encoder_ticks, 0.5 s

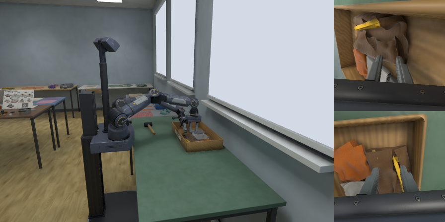R joints -33 81 -81 53 -122 -82 72, 639 -144 142, 0 -1 -100, -100 -1 0, 40. L joints 21 77 29 47 3 64 -14, 646 106 49, 1 -78 -62, -1 62 -78, 25. Torso joints 595. Base. Camera 144 -1588 688, 19 95 -25, 98 -19 0
1675,2966,1125,2648,658,1114,2867,40,2290,2923,2372,2586,2084,2781,1894,25,595,0,0,2048

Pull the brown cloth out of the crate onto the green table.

1675,2966,1125,2648,658,1114,2867,40,2292,2922,2374,2593,2084,2774,1889,17,595,0,0,2048
